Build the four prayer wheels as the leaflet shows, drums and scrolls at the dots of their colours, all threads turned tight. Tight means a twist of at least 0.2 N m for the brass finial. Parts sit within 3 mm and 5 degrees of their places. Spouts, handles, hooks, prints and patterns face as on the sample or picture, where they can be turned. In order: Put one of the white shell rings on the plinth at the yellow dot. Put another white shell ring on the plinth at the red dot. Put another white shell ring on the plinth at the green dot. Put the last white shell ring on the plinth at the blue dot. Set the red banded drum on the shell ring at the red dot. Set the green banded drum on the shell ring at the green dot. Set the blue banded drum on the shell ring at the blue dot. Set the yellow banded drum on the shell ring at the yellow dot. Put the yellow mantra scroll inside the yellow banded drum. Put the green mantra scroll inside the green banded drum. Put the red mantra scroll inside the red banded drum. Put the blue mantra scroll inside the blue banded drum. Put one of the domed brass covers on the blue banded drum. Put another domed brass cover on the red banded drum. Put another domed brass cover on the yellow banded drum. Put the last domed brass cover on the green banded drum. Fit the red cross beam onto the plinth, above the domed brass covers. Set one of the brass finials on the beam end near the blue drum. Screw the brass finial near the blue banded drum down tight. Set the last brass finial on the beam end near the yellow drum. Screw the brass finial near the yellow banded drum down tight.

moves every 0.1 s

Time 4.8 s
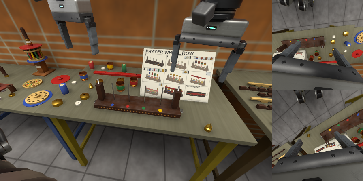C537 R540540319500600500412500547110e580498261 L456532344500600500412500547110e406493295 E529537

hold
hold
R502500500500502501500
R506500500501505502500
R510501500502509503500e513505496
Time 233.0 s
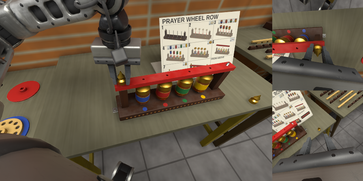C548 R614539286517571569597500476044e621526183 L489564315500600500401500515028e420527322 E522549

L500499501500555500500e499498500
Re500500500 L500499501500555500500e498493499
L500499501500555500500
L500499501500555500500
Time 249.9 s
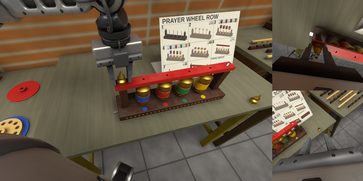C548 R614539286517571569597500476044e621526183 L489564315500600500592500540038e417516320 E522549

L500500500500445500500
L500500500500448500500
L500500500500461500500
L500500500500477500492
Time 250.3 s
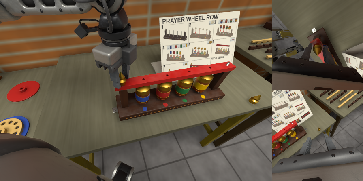C548 R614539286517571569597500476044e621526183 L489564315500600500547500588038e417514319 E522549

L500500500500496500500
L500500500500513500492e501499500
L500500500500532500500
L500500500500546500492
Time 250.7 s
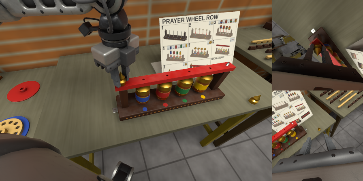C548 R614539286517571569597500476044e621526183 L489564315500600500571500570027e417515320 E522549

L500500500500552500500
L500500500500553500500e501501500
L500500500500554500500
L500500500500554500500
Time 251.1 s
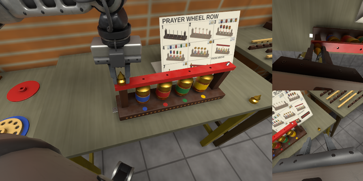C548 R614539286517571569597500476044e621526183 L489564315500600500600500497026e417516320 E522549

L500500500500553500500
L500500500500553500500
L500500500500553500500
L500500500500553500500e501503501
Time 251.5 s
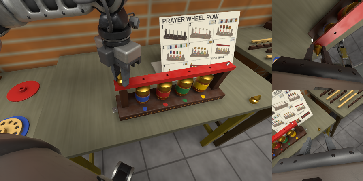C548 R614538286517571569597500476044e621526183 L489564315500600500567500426026e418519321 E522549

L500500500500553500500
L500500500500553500500
L500500500500553500500
L500499500500554500500e499501500
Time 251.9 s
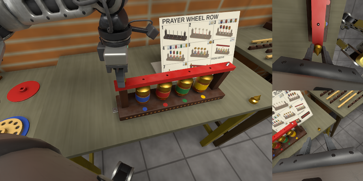C548 R614539286517571569597500476044e621526183 L489564315500600500493500400026e418521321 E522549

L500499500500554500500
L500499500500553500500
L500499500500554500500
L500499500500556500500
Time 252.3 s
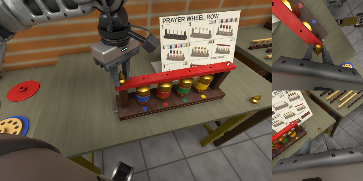C548 R617537289516571569597500477044e625525186 L491562316500600500426500433029e421520322 E522549

L500500500500558500492e500501500
L500500500500557500500
L500500500500555500500
L500500500500556500500
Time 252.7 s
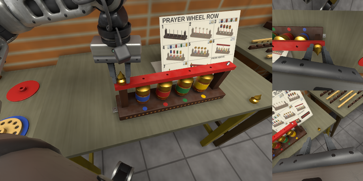C548 R617537289516571569597500477044e625525186 L491562316500600500400500508029e421522322 E522549

L500500500500556500500
L500500500500556500500
L500500500500555500500e499501500
Re499497498 L499500499500552500500
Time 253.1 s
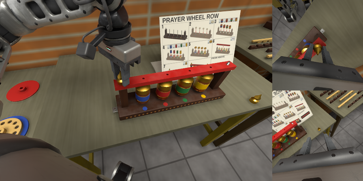C548 R617536289516571569597500477044e625525186 L492562316500600500437500578029e421523323 E522549

L499500500500540500500
L500500500500526500500
L500500500500513500500
L500500500500504500492
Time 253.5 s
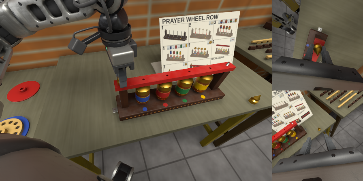C548 R614539286517571569597500476044e621526183 L489564315500600500466500594026e419526322 E522549

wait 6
L500501500
hold
hold
L500501500500512500500
L500501500500522500500
L500501500500518500500
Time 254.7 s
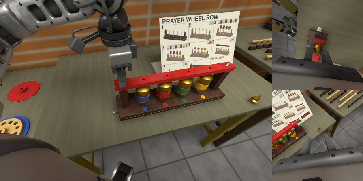C548 R614539286517571569597500476044e621526183 L489564315500600500478500598027e419526322 E522549

hold
hold
L500501500500504500515
hold
